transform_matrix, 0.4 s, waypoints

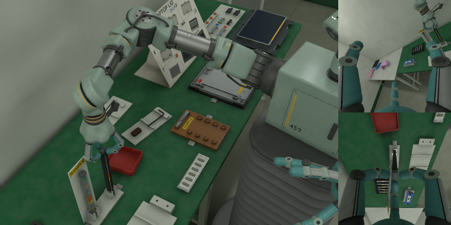R 477 -458 997, 0 0 -100, 32 95 1, 22, tips 0 -19 133, 17 10 133, -15 9 132. L 431 54 1255, 61 -79 -11, -78 -56 -28, 142, tips 0 82 147, 71 -41 147, -71 -41 147. Base. Camera 894 127 1881, -54 -44 -72, -63 78 0
right matrix: -0.946 0.324 0.005 0.477 0.324 0.946 0.004 -0.458 -0.003 0.005 -1.000 0.997; gripper: 0.022; thumb: 0.000 -0.019 0.133; index: 0.017 0.010 0.133; middle: -0.015 0.009 0.132
left matrix: -0.156 -0.778 0.608 0.431 -0.252 -0.564 -0.786 0.054 0.955 -0.276 -0.108 1.255; gripper: 0.142; thumb: 0.000 0.082 0.147; index: 0.071 -0.041 0.147; middle: -0.071 -0.041 0.147
base: 0.000 0.000 0.000

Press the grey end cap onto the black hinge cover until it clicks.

right matrix: -0.947 0.321 0.007 0.477 0.321 0.947 0.002 -0.458 -0.006 0.004 -1.000 1.003; gripper: 0.047; thumb: 0.000 -0.033 0.136; index: 0.030 0.018 0.137; middle: -0.030 0.018 0.137
left matrix: -0.157 -0.778 0.609 0.431 -0.251 -0.564 -0.786 0.053 0.955 -0.277 -0.107 1.255
